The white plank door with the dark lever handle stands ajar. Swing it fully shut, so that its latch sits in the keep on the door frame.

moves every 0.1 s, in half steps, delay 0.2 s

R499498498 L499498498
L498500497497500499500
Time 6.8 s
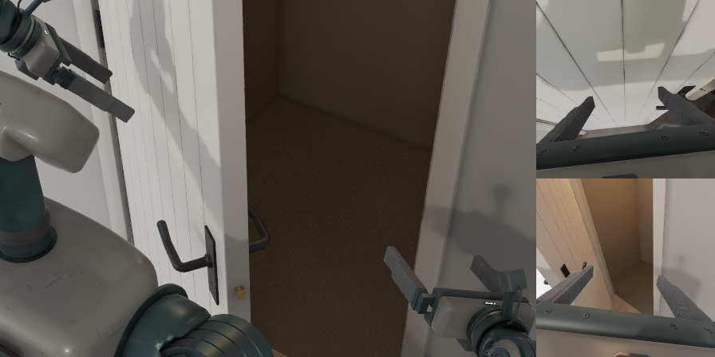C541 R557723465476528593595529516128e555749333 L437704538565573521540490409128e319692542

L497506495495498499500
L496516489487496498500
L496526481479494496493
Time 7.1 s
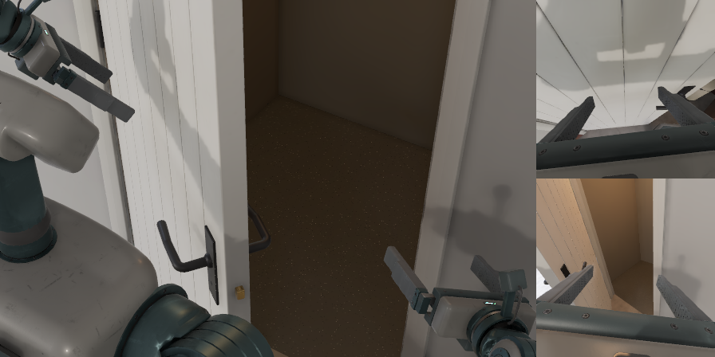C541 R557723465476528593595529516128e555749333 L437704538565573520540490409128e319692542

L496536477470492496500
L494542473463490496493
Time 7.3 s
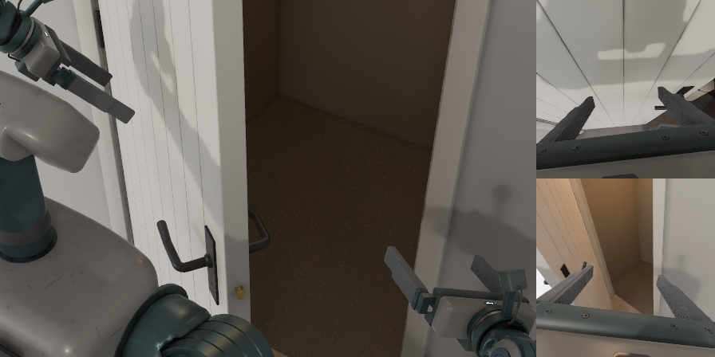C541 R558723465476528593595529516128e555749333 L437705537565573519541487410128e318693541

L495546471459490494500
L495548468458488495491
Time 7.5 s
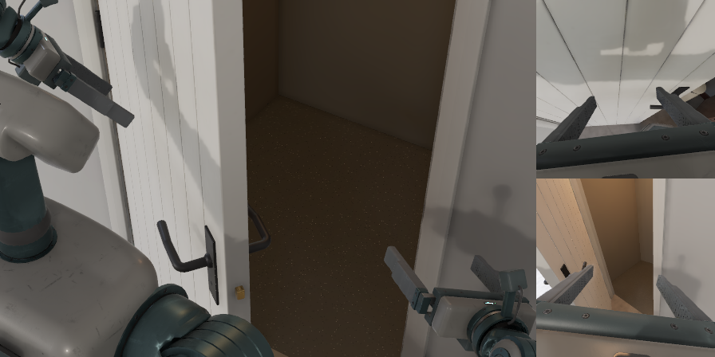C541 R557723465476528593595529516128e555749333 L436709535566574512543476413114e315695539

L497550467458488495500
L497548467458488495489
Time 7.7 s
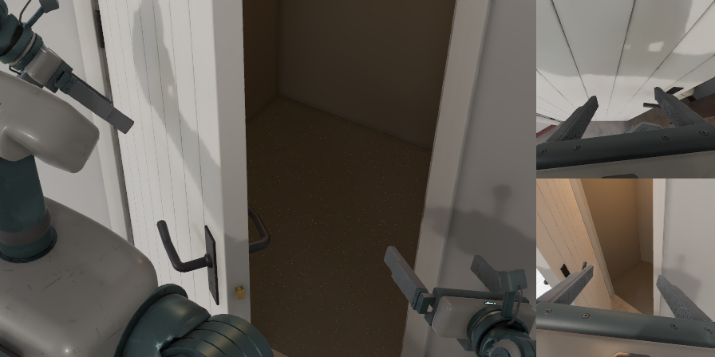C541 R558723465476528593595529516128e555749333 L436712533567574507545467417114e313695538

L500548468458488495500
L500546468458488495490
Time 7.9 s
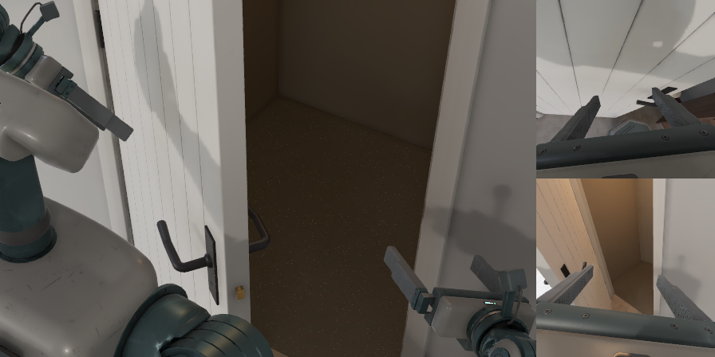C541 R557723465476528593595529516128e555749333 L436717530568573500547456424105e311696535

L502546467458490495500
L503546468458488495489
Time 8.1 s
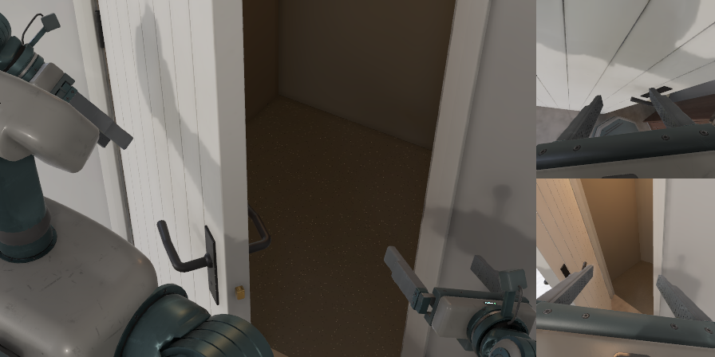C541 R557723465476528593595529516128e555749333 L436721527569572492549445432094e308697532

L506546466459488494500
L506544466458488495491
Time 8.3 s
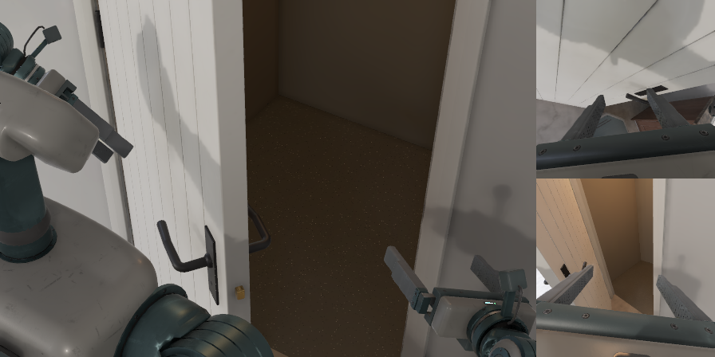C541 R557723465476528593595529516128e555749333 L436727524571568483551434445073e305698529

L509542467458490495500
L511542468458488495493
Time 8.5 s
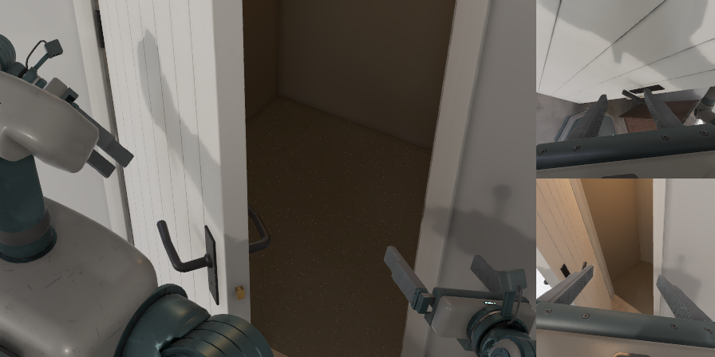C541 R557723465476528593595529516128e555749333 L437731521573564478551426456064e303699528

L516540468459488494500
L518538467459488494495
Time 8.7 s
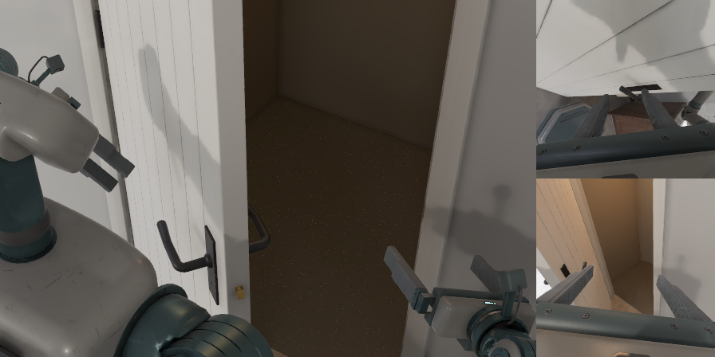C541 R557723465476528593595529516128e555749333 L437734518575561473551421465064e303700527

L522536466458488495500
L526534469458488495500
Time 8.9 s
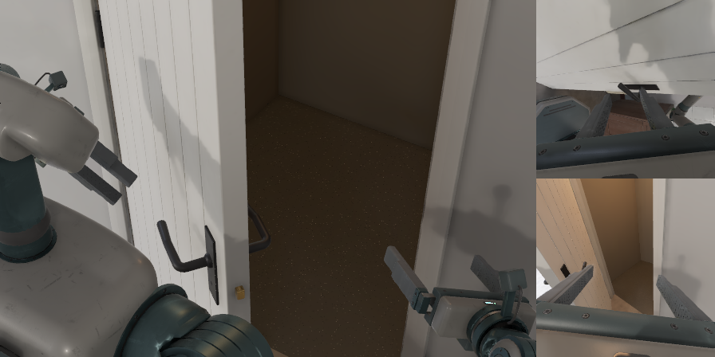C541 R557723465476528593595529516128e555749333 L439738516577555468551417478057e303701527

L530528471460490495500
L530522476465490495500
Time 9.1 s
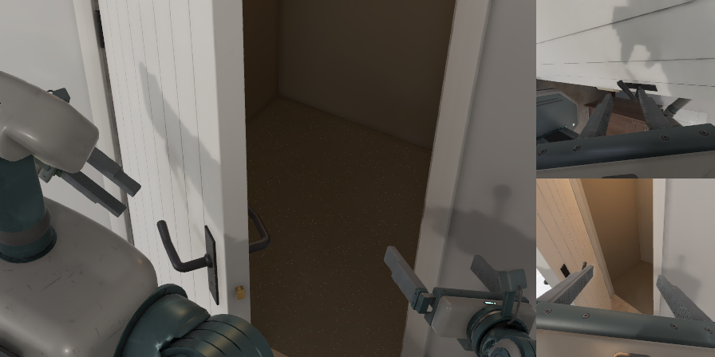C541 R557723465476528593595529516128e555749333 L441741513579549464550414491052e303703527

L527514479472492495500
L519508485482494497497
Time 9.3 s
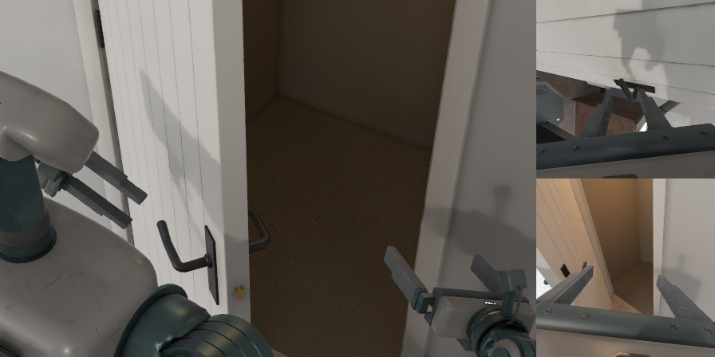C541 R557723465476528593595529516128e555749333 L444745510582542460548413507052e306709529

L510504490490498499497
L504500495
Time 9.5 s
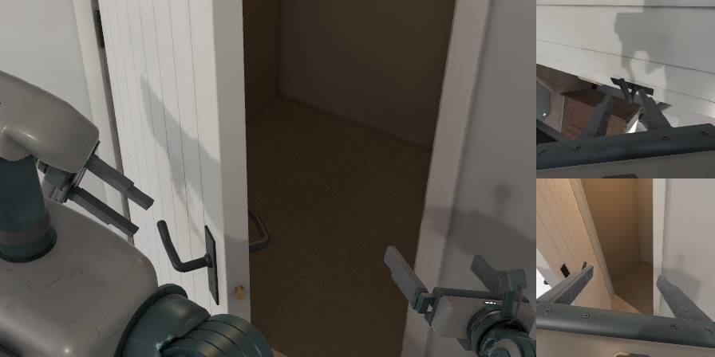C541 R557723465476528593595529516128e555749333 L446746509583538459547413514052e306710529

hold
hold
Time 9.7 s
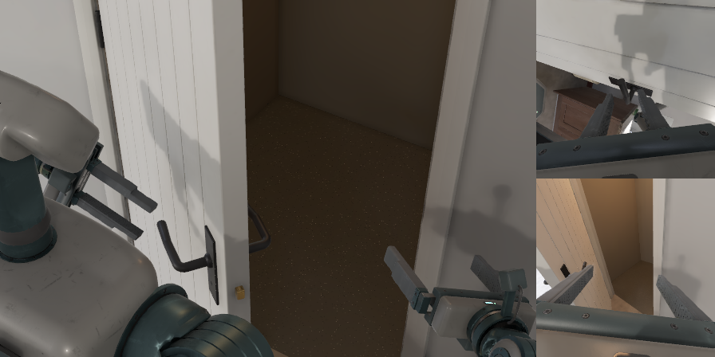C541 R557723465476528593595529516128e555749333 L448746508584536458546413518049e307712530

hold
hold
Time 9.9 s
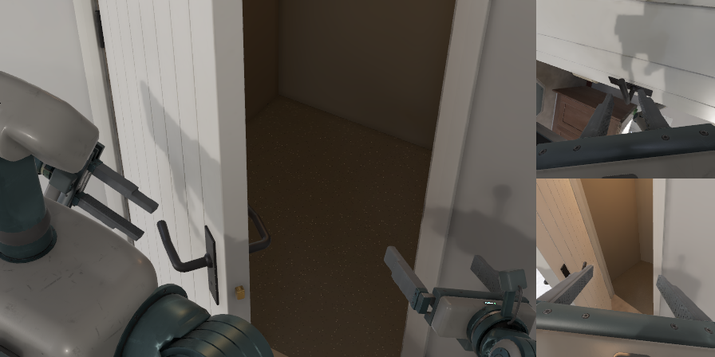C541 R557723465476528593595529516128e555749333 L448747507583536458547414519049e308712530

hold
hold
L498498497
hold
L496498498
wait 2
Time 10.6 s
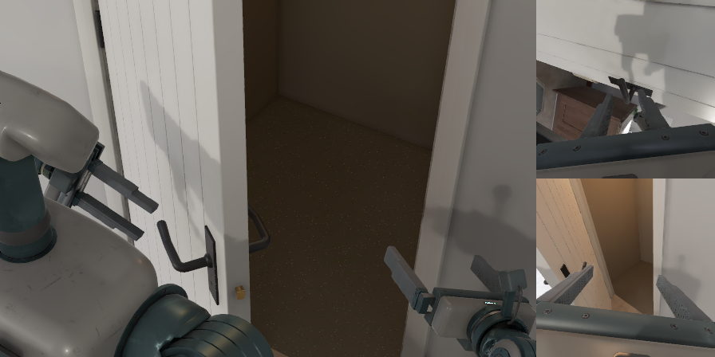C541 R557723465476528593595529516128e555749333 L448746507583536458547413519049e308712530

L499498498
hold
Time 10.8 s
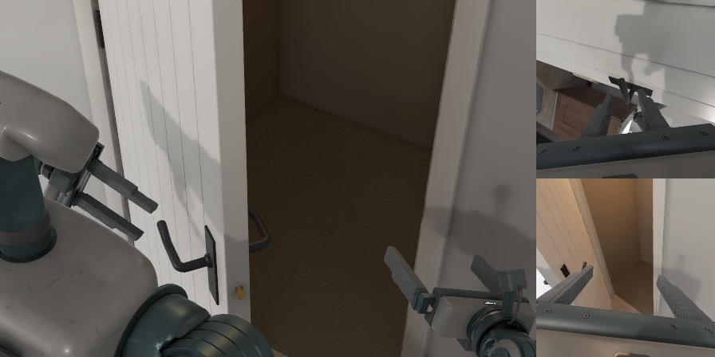C541 R557723465476528593595529516128e555749333 L448746507583536458547413519049e307712530

L502500496
L509504492
L521508488
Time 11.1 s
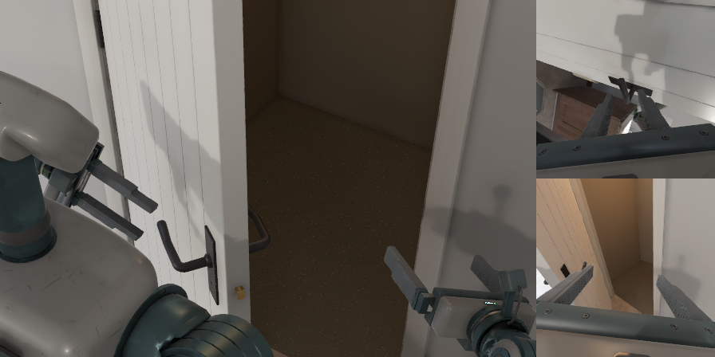C541 R557723465476528593595529516128e555749333 L448746507583536458547414519049e307712530

L535516480499500498500e533526525
L544520477
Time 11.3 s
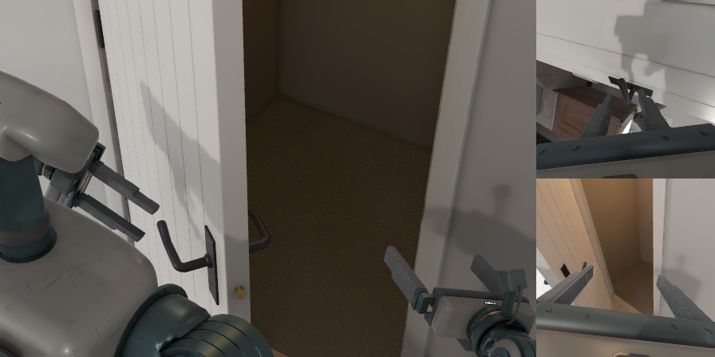C541 R557723465476528593595529516128e555749333 L449747507583536458547414519049e308713530

L548522475500500500491
L540520477
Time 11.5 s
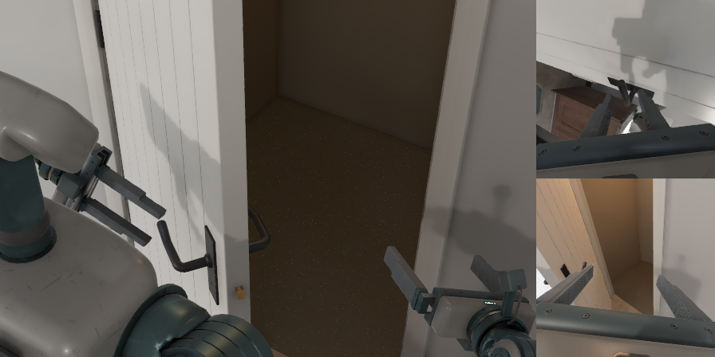C541 R557723465476528593595529516128e555749333 L452749505584535458546413519049e311715532

L529514483
L516508488
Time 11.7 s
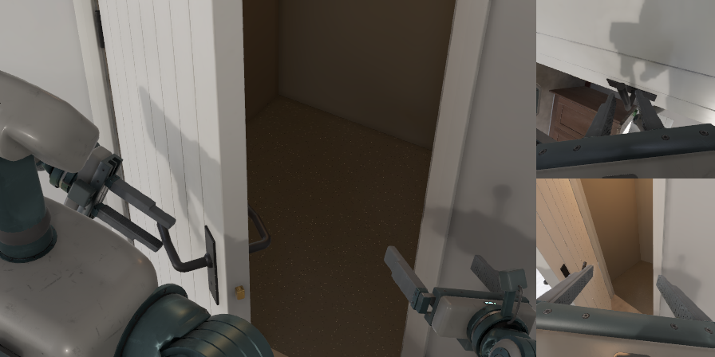C541 R558723465476528593595529516128e555749333 L457751503584535458546413519040e315718535

hold
hold
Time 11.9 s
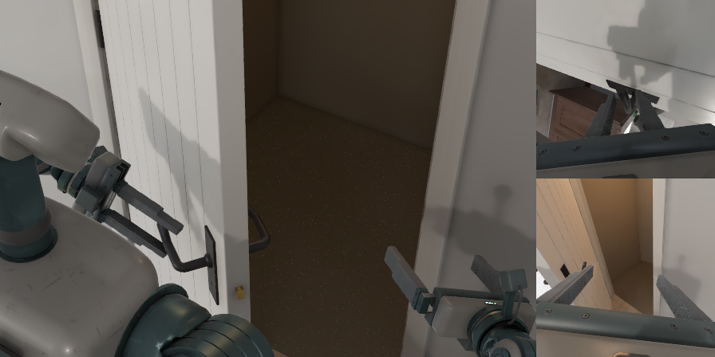C541 R558723465476528593595529516128e555749333 L459752501583535458546413519040e318720537

L499498498500498500460
hold
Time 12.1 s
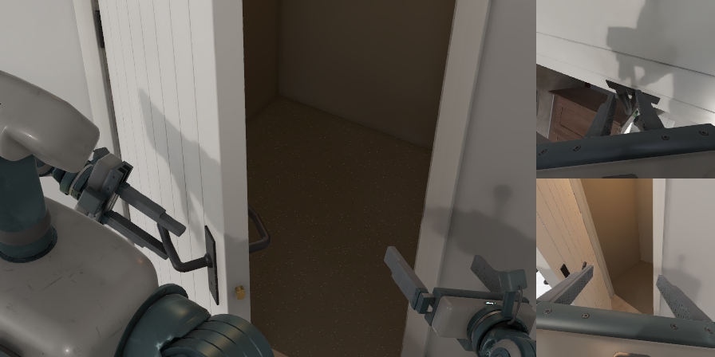C541 R557723465476528593595529516128e555749333 L460752501583536458546413519040e320721538

L500500500
hold
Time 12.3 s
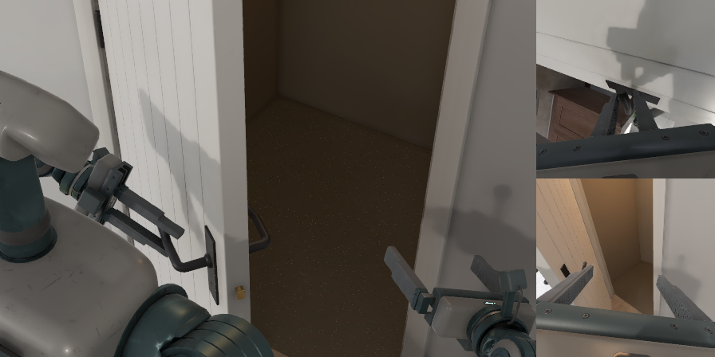C541 R557723465476528593595529516128e555749333 L460752501584535458546414519017e320721538

hold
L500502500499502498500
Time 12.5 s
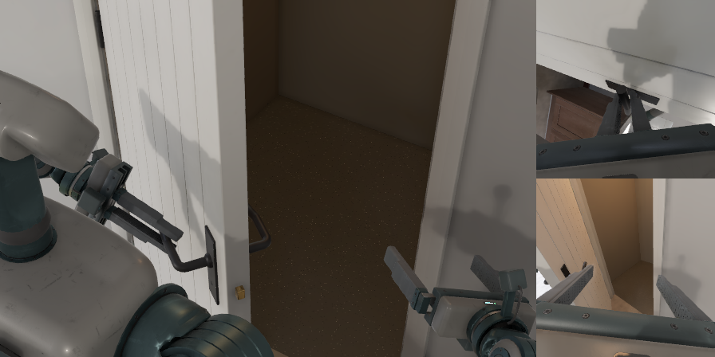C541 R557723465476528593595529516128e555749333 L460752501584535459546414521017e319721538

L502506499493502495500
L514512501483500491500
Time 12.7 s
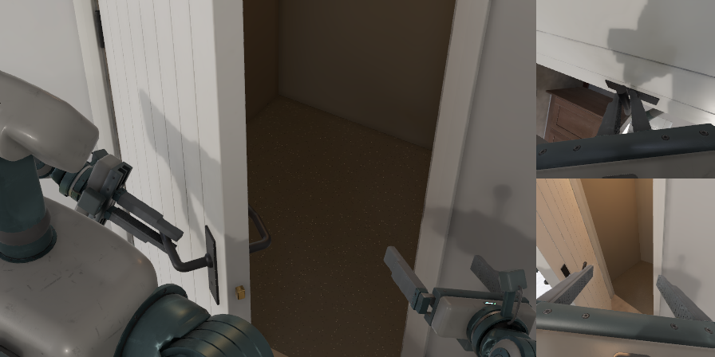C541 R557723465476528593595529516128e555749333 L460752501584534459546414522017e319721537

L529520506478498490500
L553524516472494488500
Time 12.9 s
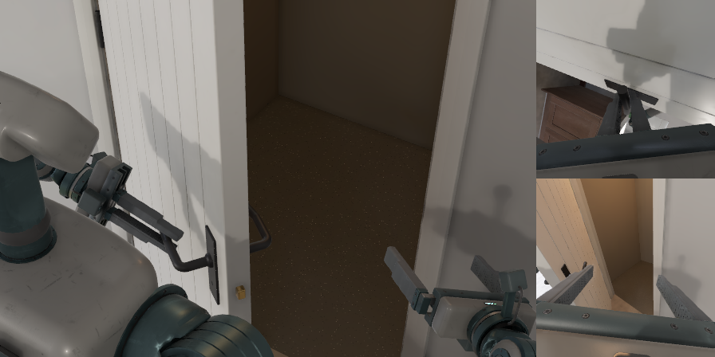C541 R557723465476528593595529516128e555749333 L461752501586529458543414527016e319724536

L576526523470490485500
L597526532470486485500
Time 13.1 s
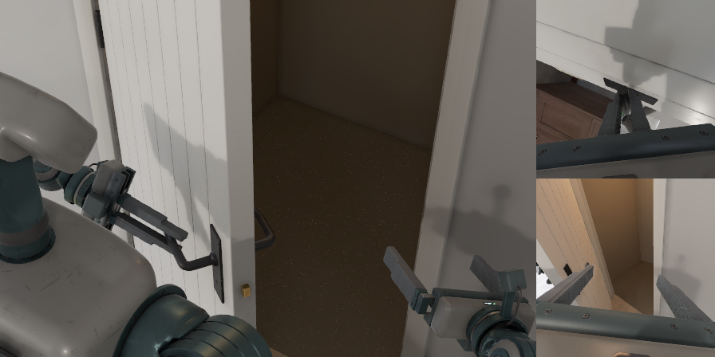C541 R557723465476528593595529516128e555749333 L463753502587524457540415533016e320727536

L611526540469482483500
L616524544471482482500
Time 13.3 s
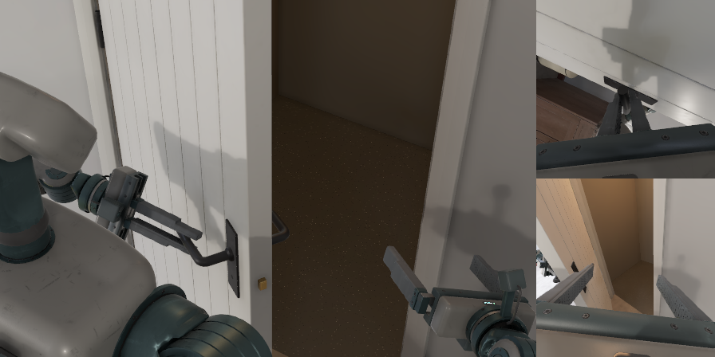C541 R557723465476528593595529516128e555749333 L473756505591512459532417546016e327741534

L616524548470480480500
L615522551472480479500
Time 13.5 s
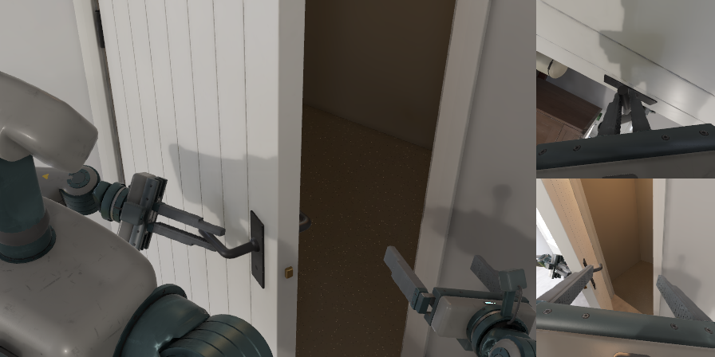C541 R558723465476528593595529516128e555749333 L483757510593503465524421557016e336752532

L614522554471480478500
L614520557472480479500
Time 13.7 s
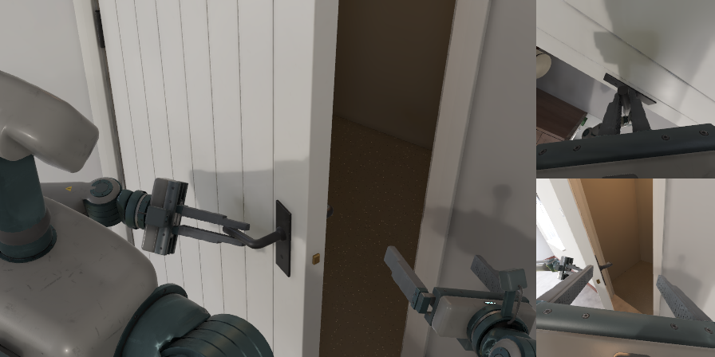C541 R557723465476528593595529516128e555749333 L494759515595494471515426565016e345763527

L611520560475480480500
L608516567479478484500
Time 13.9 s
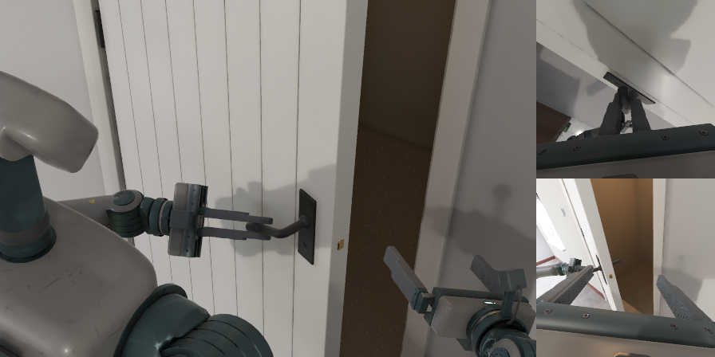C541 R557723465476528593595529516128e555749333 L501760519596487476508429570016e350769524

L606514571484478488500
L601510578490478494500
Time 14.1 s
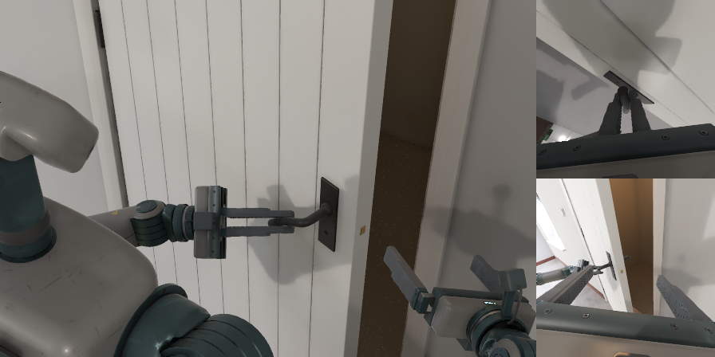C541 R557723465476528593595529516128e555749333 L511761525596479483499435576016e361778517

L597508583495478499500
L590506584497478502500
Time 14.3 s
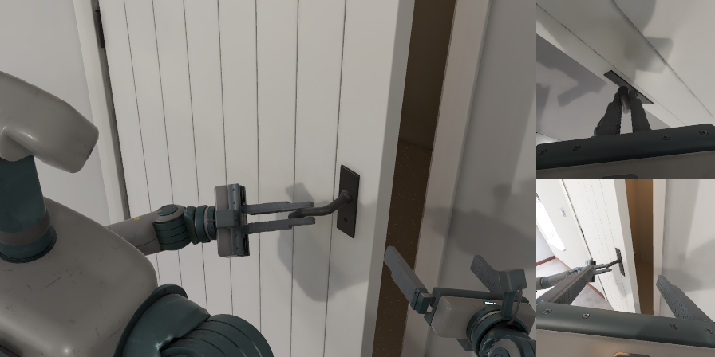C541 R557723465476528593595529516128e555749333 L522761534596474492489438578016e377785511

L584506581497478502500
L572506572497480502500
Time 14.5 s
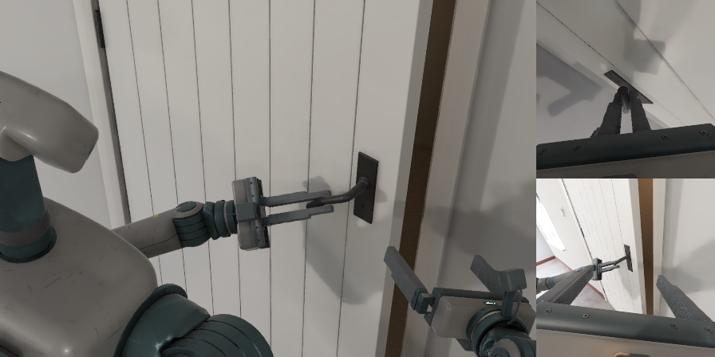C541 R557723465476528593595529516128e555749333 L529761540596474497485438577016e382785512

L558506561497484502500
L544506544497488502500
